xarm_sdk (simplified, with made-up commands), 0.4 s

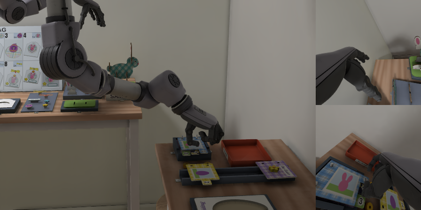R 364 -441 45, 4 -4 -100, 69 -72 6, 17, tips 15 24 109, 23 68 110, 5 43 74, -11 40 66, -27 37 60. L 593 424 282, 0 0 -100, -100 0 0, 96, tips 15 12 123, 26 -105 124, 5 -106 125, -16 -106 122, -40 -102 103. Base. Camera -656 -1325 609, 65 69 -31, 73 -68 0
right.set_servo_cartesian([363.9, -441.1, 45.0, 176.7, -0.1, 43.4])
right.set_gripper_position(148)
right.move_thumb(15.5, 24.2, 108.5)
right.move_index(22.8, 68.3, 109.6)
right.move_middle(5.0, 43.3, 74.5)
right.move_ring(-11.3, 40.3, 66.4)
right.move_little(-27.0, 37.5, 59.8)
left.set_servo_cartesian([592.6, 424.4, 281.9, 180.0, 0.0, -90.0])
left.set_gripper_position(850)
left.move_thumb(15.0, 12.0, 123.1)
left.move_index(25.9, -105.4, 124.4)
left.move_middle(5.0, -106.2, 125.3)
left.move_ring(-16.1, -106.3, 121.7)
left.move_little(-39.7, -102.0, 103.2)
base.move(0.0, 0.0, 0.0)

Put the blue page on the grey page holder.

right.set_servo_cartesian([362.5, -442.5, 30.1, 178.7, 0.1, 42.4])
right.set_gripper_position(150)
right.move_thumb(15.6, 23.9, 108.6)
right.move_index(22.7, 68.7, 109.7)
right.move_middle(5.0, 43.4, 74.1)
right.move_ring(-11.3, 40.3, 66.6)
right.move_little(-27.3, 37.4, 59.1)
left.set_servo_cartesian([592.7, 424.4, 282.0, 180.0, 0.0, -90.0])
base.move(0.0, -0.1, 0.0)
